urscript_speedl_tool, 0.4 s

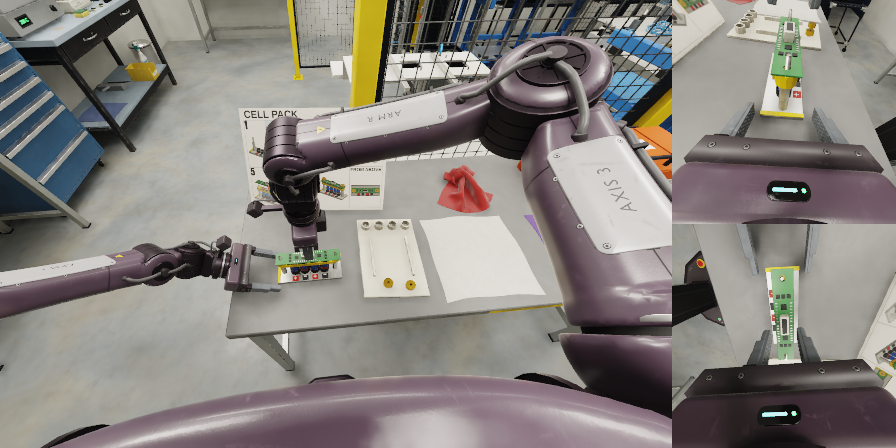R -64 501 310, 0 100 0, -14 0 99, 36. L -155 604 299, 89 46 9, 11 0 -99, 84. Base. Head -6 53. Camera 623, 0 80 60, 100 0 0

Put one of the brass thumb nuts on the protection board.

speedl(in_tool([-0.050, -0.019, -0.011, 0.00, 0.00, -0.57]), a=5) # right
rq_move(172) # right
speedl(in_tool([0.000, 0.000, 0.000, 0.00, 0.00, 0.00]), a=5) # left
rq_move(60) # left
set_base([0.000, 0.000, 0.000])
set_head([0.00, 0.00])
